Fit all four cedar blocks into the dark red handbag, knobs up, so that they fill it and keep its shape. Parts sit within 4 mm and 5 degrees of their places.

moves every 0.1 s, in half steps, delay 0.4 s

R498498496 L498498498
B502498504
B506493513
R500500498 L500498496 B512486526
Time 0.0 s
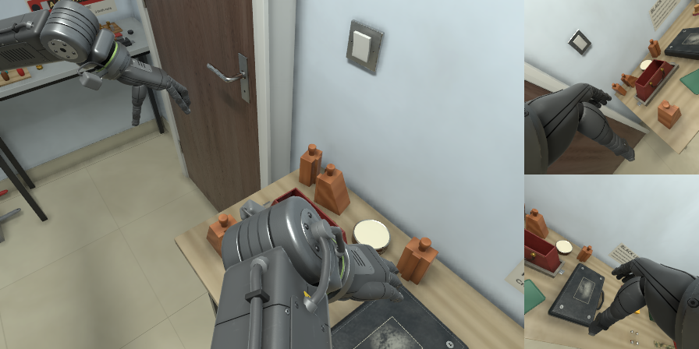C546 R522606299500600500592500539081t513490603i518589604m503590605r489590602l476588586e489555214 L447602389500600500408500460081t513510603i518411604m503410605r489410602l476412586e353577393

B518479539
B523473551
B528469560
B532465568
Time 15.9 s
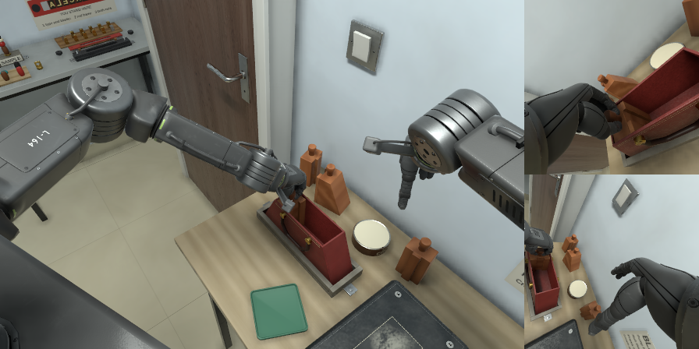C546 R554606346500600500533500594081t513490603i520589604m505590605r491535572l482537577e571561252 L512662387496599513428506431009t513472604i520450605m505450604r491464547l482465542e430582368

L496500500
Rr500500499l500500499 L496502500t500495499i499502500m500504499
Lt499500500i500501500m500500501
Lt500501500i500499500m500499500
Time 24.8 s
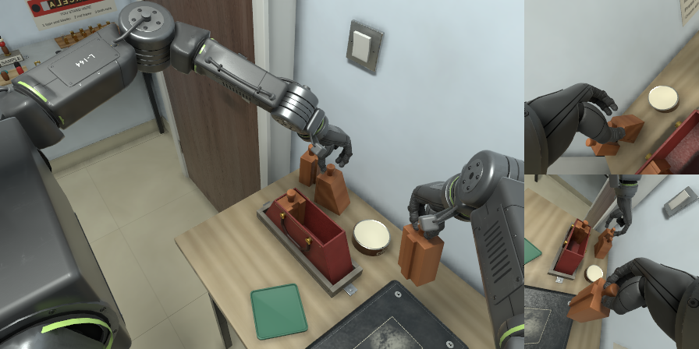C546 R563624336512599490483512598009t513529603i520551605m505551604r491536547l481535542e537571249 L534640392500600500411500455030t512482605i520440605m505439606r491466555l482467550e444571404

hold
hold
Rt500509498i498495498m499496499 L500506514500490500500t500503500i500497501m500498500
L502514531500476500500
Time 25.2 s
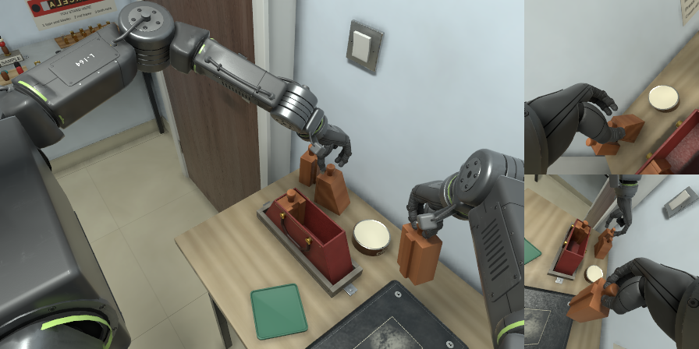C546 R563624336512599490483512598009t514529603i520551605m505551604r491536547l481535542e537571249 L534640392500600500411500455030t512482605i520440605m505439606r491466555l482467550e444571404

L508528553500460500500i500498500
L512538570500448500500
L515546574500448500500
L514546568502456498500
L510542554502470498500
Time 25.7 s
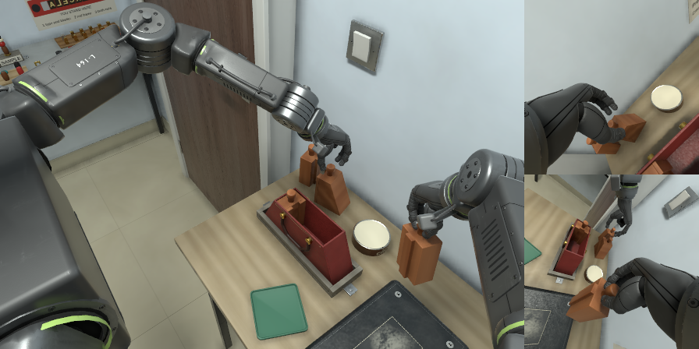C546 R563624336512599490483512598009t514529604i520551605m505551605r491536547l481535542e537571249 L534642395500600500413500450034t512484605i520438606m505438606r491466555l482467550e445572404

L503536539502484498500
L500524520
Rt499508497
hold
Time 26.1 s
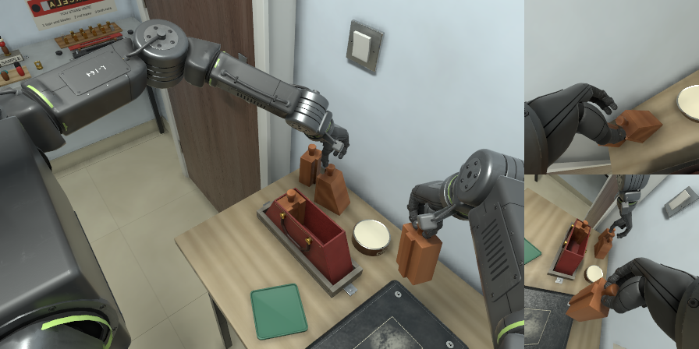C546 R563624336512599490483512598009t513529604i519551605m504551605r491536547l481535542e537571249 L537648405499600499429499429035t512485605i520437605m505437606r491466555l482467550e450578400

L498498500500498500500
hold
hold
L498510500e509504491
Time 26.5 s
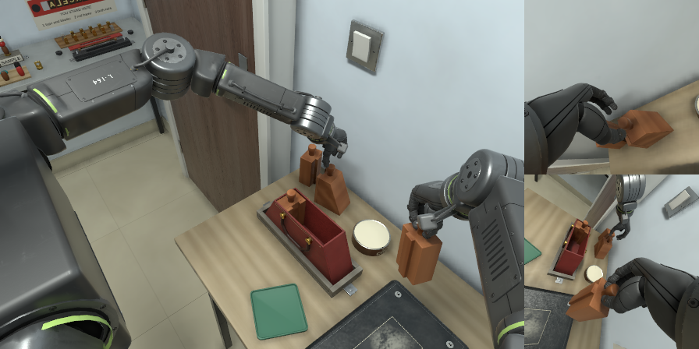C546 R563624336512599490483512598009t513529604i519551605m504551605r491536547l481535542e537571249 L538654412500600500437500423035t512485605i520437605m505437606r491466555l482467550e452583399

L496524500
L496538500
L496544500
L498542500
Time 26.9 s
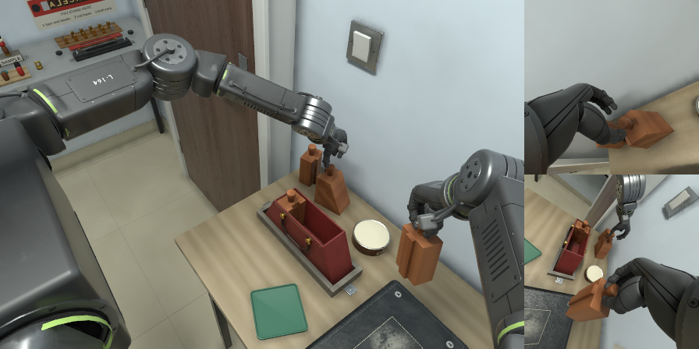C546 R563624336512599490483512598009t512529604i519551605m504551605r491536547l481535542e537571249 L538654412500600500437500422035t512485605i520437605m505437606r491466555l482467550e452583399

L498534500
L496520498
L496508498
hold
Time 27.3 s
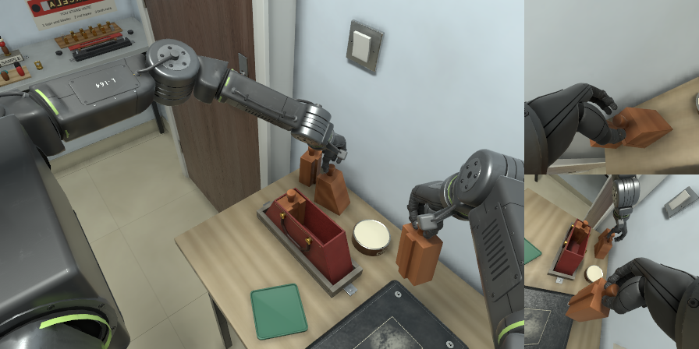C546 R563624336512599490483512598009t512529604i519551605m504551605r491536547l481535542e537571249 L539660412500600500437500422035t512485605i520437605m505437606r491466555l482467550e453586397

Lt500496500i500503500m500503500
Lt500491500i500508500m500509500
Lt500487500i500512500m500513500
Lt500495500i500505500m500504500
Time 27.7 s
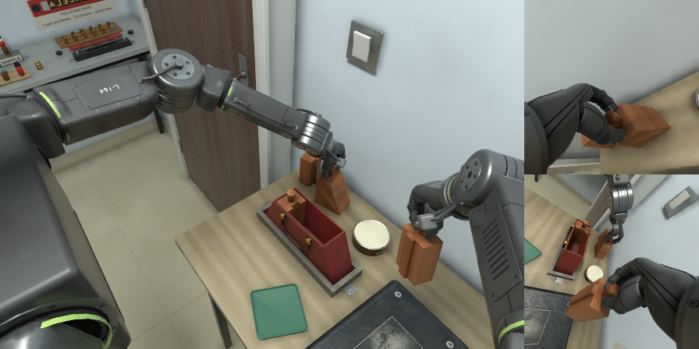C546 R563624336512599490483512598009t512529604i519551605m504551605r491536547l481535542e537571249 L539665412500600500437500422035t512485605i520437605m505437606r491466555l482467550e454589396

Lt501494498i499503499m500503498
Lt501489497i499505499m500505498r500500498l501500498
L496496500t501485495i499507498m500508497
L496482500t501488497r500500498
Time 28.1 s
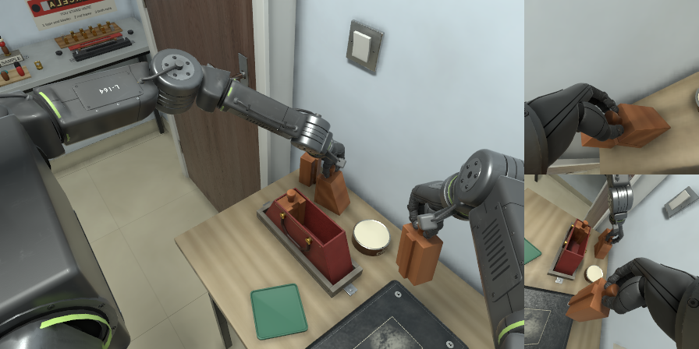C546 R563624336512599490483512598009t512529604i519551605m504551605r491536547l481535542e537571249 L539665412500600500437500422017t512475605i520446605m505447606r491466555l482467550e454589396

L496460500r500500498l501500498
L496430498r500500498
L493408491500502500500r500500498l500500498
L488390480498504502500r500500498l500500498
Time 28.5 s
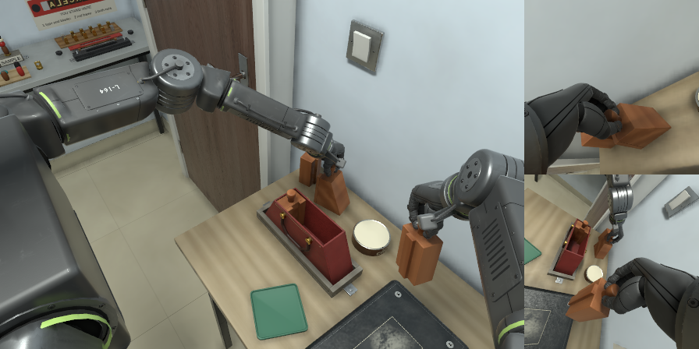C546 R563624336512599490483512598009t512529604i519551605m504551605r491536547l481535542e537571249 L539665412500600500437500422010t513471603i520449605m505448605r491466553l482467548e454589396

L484382466498508502500
L478384449496510503500t500490497r500500498l500500498
L474394432494514503500e477432509
L468410417491518505500
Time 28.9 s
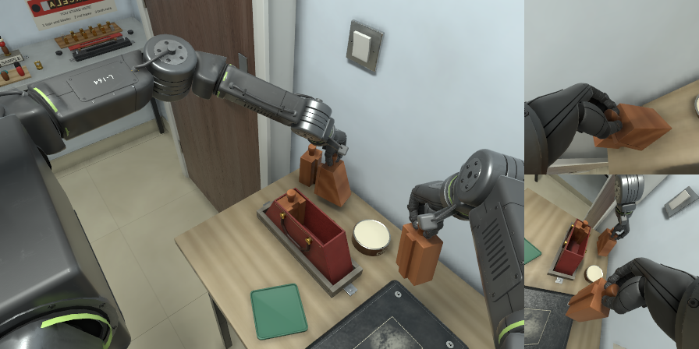C546 R563624336512599490483512598009t512529604i519551605m504551605r491536547l481535542e537571249 L538655411500600500437500422009t513470604i520449605m505448605r492466551l483467547e452583398

L463424405489520507500r500499498l500499499
L458444396489522507500
L457462394489522507500
Rm501495497 L461492407489518505500
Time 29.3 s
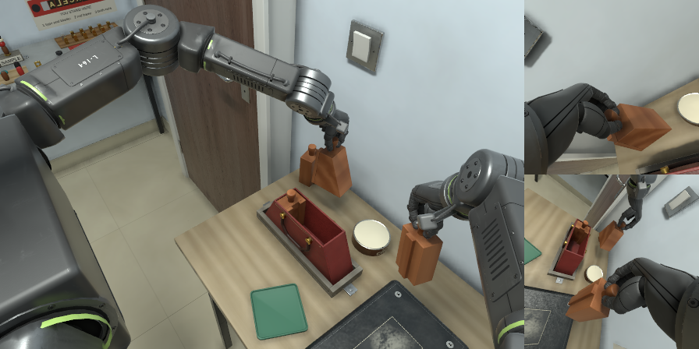C546 R563624336512599490483512598009t512529604i519551605m504551605r491536547l481535542e537571249 L535634402499600498432497427009t513470604i520449605m505448605r492466549l482467544e447571402

L469518424491514505500e506504497
L480536449e511512495
L488540470e511512495
L494528487
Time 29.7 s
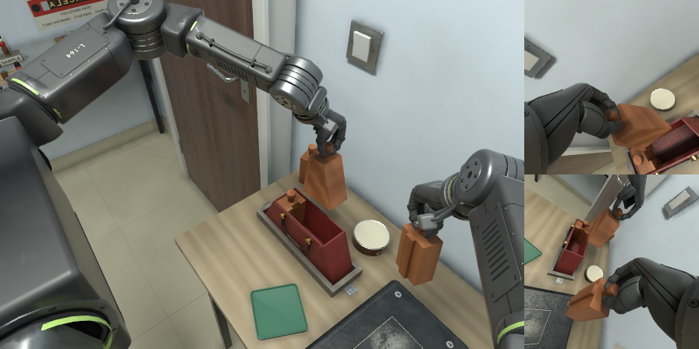C546 R563624336512599490483512598009t512529604i519551605m504551605r491536547l481535542e537571249 L528625384495600493423491436009t513470604i520449605m505448605r492466548l482466543e444564403

L495512495498500500500
hold
L496498500
hold
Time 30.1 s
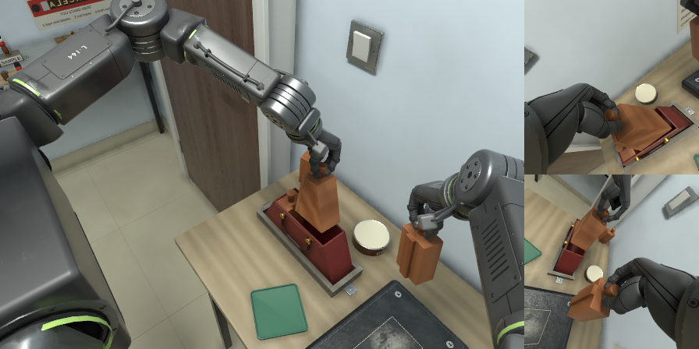C546 R563624336512599490483512598010t512529604i519551605m506551604r491536547l481535542e537571249 L525630375492599490421488440009t513470604i520449605m505448605r492466548l482466543e445565402

hold
L498502500502502500500t499491497r500499499l500499499
L496504500504504502500
L496506500504506502500
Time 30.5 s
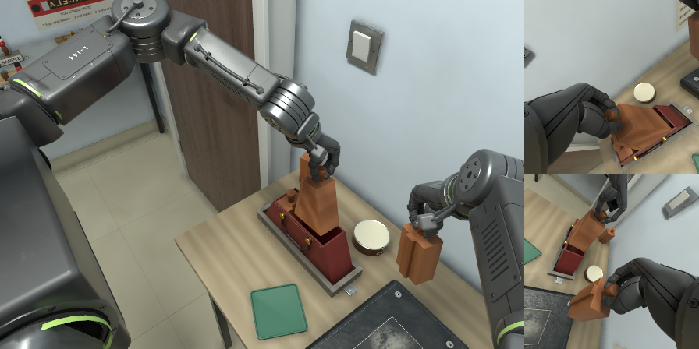C546 R563624336512599490483512598010t512529604i519551605m506551604r491536547l481535542e537571249 L525631375492599489421488440009t513470604i520449605m505448605r492466548l482466543e445565402

L496508500504506502500
L496510500
L496512500
L496514500
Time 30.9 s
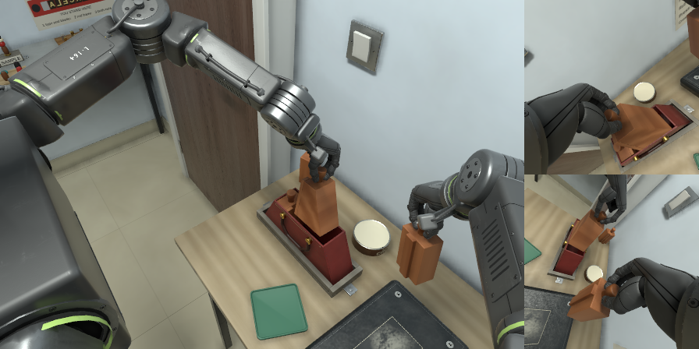C546 R563624336512599490483512598010t512529604i519551605m506551604r491536547l481535542e537571249 L525632375491599491420488441009t513470604i520450604m505448605r492465547l482465543e445565402

L498514500
L503510504502500498500
L507504507505500495500
L500502502509500489500
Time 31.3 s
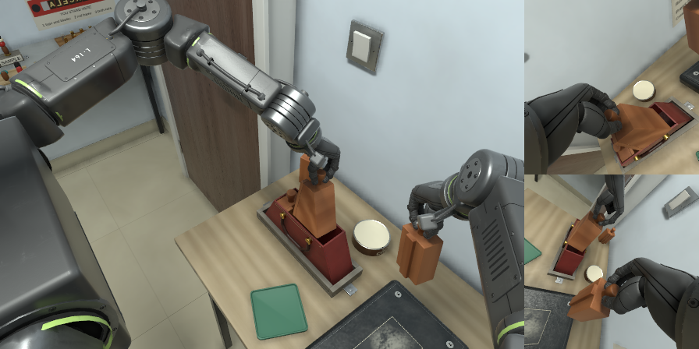C546 R563624336512599490483512598010t512529604i519551605m506551604r491536547l481535542e537571249 L525634375490599492419488443009t513470604i520450604m505448605r492465547l482465542e446566402

L489504495514500484500
L479506487517500480500
L476506483515500480500
L478504485510500485500
